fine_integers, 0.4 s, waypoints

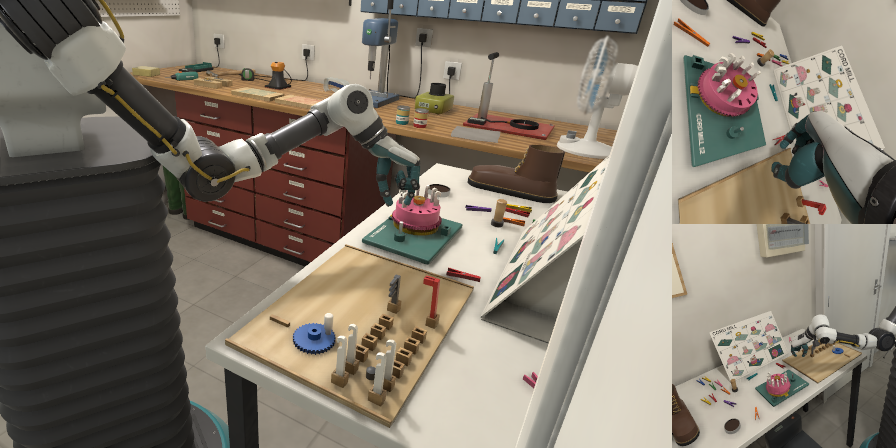R 587 -240 144, -6 -25 -97, 95 -32 3, 13, tips 15 27 124, 15 67 126, 6 43 74, -10 40 66, -21 39 60. Base. Camera -8 -953 535, 47 76 -45, 86 -51 5
58687,-23999,14373,24012,17264,-2877,1303,1466,2697,12408,1499,6667,12556,621,4335,7412,-1000,4006,6600,-2120,3933,5963,0,0,0

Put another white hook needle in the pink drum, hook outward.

47141,-35103,13930,26777,13409,-3494,1311,1523,2697,12410,1565,6687,12546,608,4407,7369,-1003,4010,6620,-2166,3925,5901,-7,5,-2
